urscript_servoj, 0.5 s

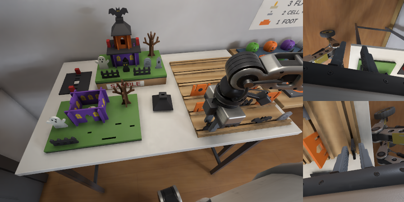R joints 80 79 -96 139 -103 81 -20, 277 -269 52, 0 0 -100, -99 15 0, 24. L joints 116 89 -106 118 95 -99 -76, 331 401 167, 0 0 -100, 97 -26 0, 34. Torso joints 350. Base. Head -17 50. Camera 114 -22 439, 61 -19 -77, -29 -96 0
servoj([1.4020, 1.3743, -1.6788, 2.4338, -1.8027, 1.4204, -0.3412]) # right
rq_move(200) # right
servoj([2.0281, 1.5611, -1.8467, 2.0591, 1.6560, -1.7285, -1.3276]) # left
rq_move(176) # left
set_torso([0.350])
set_base([0.000, 0.000, 0.0000])
set_head([-0.2964, 0.8737])

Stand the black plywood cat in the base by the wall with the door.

servoj([1.4237, 1.3756, -1.6574, 2.4424, -1.7677, 1.4462, -0.3398]) # right
rq_move(255) # right
servoj([2.0280, 1.5620, -1.8467, 2.0592, 1.6558, -1.7284, -1.3281]) # left
